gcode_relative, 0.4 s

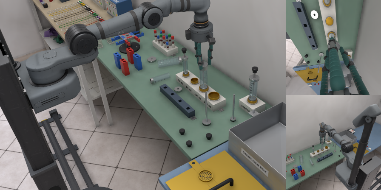R 741 -67 200, 2 0 -100, 81 58 1, 45. Base. Camera -49 -1159 1069, 31 73 -60, 87 -47 -13

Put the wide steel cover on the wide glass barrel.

G91 G1 X-0.6 Y0.4 Z-7.2 A0.1 B-0.1 C-20.3 S34.9
